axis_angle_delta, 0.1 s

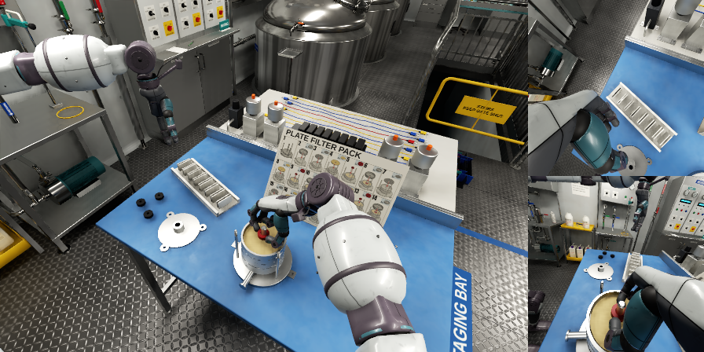R 631 -270 132, -35 12 -93, 35 94 -1, 17, tips 25 31 133, 26 83 136, 9 55 82. L 756 150 252, -36 -61 -71, -36 -61 71, 53, tips 21 -21 153, 30 -95 155, 5 -95 154. Base. Camera 243 -471 773, 65 34 -68, 48 -88 2

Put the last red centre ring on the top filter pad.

right position: 0.1 -0.3 3.5; rotation: -0.26 -0.36 -0.89 1.1; gripper: 2.1; thumb: 0.0 -0.3 0.0; index: -0.1 0.3 0.0; middle: 0.0 0.0 0.0
left position: -0.6 -0.4 0.2; rotation: 0.77 -0.55 -0.32 1.6; gripper: 5.4; thumb: 0.0 0.1 0.0; index: 0.0 0.0 0.0; middle: 0.0 0.0 0.0
base: 0.0 0.0 0.0
